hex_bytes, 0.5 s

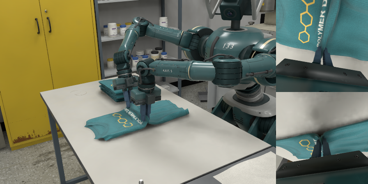R -59 504 1151, 13 93 -35, 89 5 45, 7. L 5 505 1020, -6 100 3, 89 5 46, 8. Base. Camera 1348, -2 36 93, 100 5 0

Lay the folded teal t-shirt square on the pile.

7516BC64C8BD7FF7B7F2A8176BB62A8D27E9810F04800800800
